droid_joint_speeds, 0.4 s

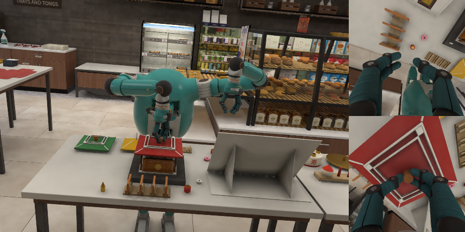R joints 118 37 -70 68 97 -100 -90, 572 -36 163, -3 0 -100, -84 54 3, 11, tips 0 -14 145, 12 15 146, -12 13 146. L joints 111 94 -54 114 -64 109 -23, 402 311 263, 0 0 -100, 26 -97 0, 24, tips 0 21 145, 12 -20 147, -12 -20 147. Torso joints 410. Base. Camera 1758 -86 678, -94 8 -32, 6 99 8

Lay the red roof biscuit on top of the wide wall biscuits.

[-0.08, 0.01, -0.01, 0.07, -0.04, 0.06, 0.03, 1.00, 0.000, 0.000, 0.000, 0.000, 0.000, 0.000, 0.000, 0.000, 0.000, 0.00, 0.00, 0.00, 0.00, 0.00, 0.00, 0.00, 0.80, 0.000, 0.000, 0.000, 0.000, 0.000, 0.000, 0.000, 0.000, 0.000, 0.000, 0.000, 0.000, 0.000]
